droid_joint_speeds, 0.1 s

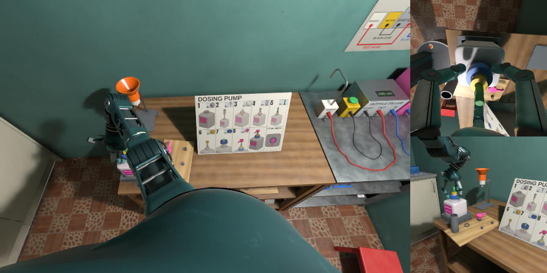R joints -41 48 42 35 -110 64, 415 376 161, 0 1 -100, 96 -27 0, 57, tips 0 -37 153, 32 18 152, -31 18 153. Torso joints 757. Base. Head 8 58. Camera 98 10 878, 52 7 -85, 14 -99 0

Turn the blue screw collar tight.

[0.02, -0.01, -0.03, 0.04, 0.09, 0.08, 0.65, 0.000, 0.040, 0.000, -0.017, -0.011, 0.001, 0.026, -0.020, 0.001, 0.000, 0.000, 0.000, 0.00, 0.00, 0.00]
